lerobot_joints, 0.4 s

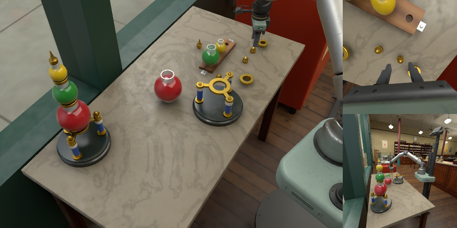R joints 32 52 10 78 -10 51 -64, 599 -274 68, 0 1 -100, 70 -71 0, 44. Torso joints 438. Base. Camera -106 814 1085, 49 -41 -77, -67 -74 -3
{"j1.pos": 32.2, "j2.pos": 52.4, "j3.pos": 9.8, "j4.pos": 77.8, "j5.pos": -9.7, "j6.pos": 50.8, "j7.pos": -64.4, "grip.pos": 40, "t1.pos": 437.9, "forward.pos": 0.0, "left.pos": 0.0, "turn_left.pos": 0.0}

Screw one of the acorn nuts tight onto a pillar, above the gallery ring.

{"j1.pos": 32.1, "j2.pos": 53.4, "j3.pos": 9.6, "j4.pos": 78.1, "j5.pos": -9.9, "j6.pos": 49.2, "j7.pos": -64.3, "grip.pos": 40, "t1.pos": 437.9, "forward.pos": 0.1, "left.pos": -0.1, "turn_left.pos": 0.0}
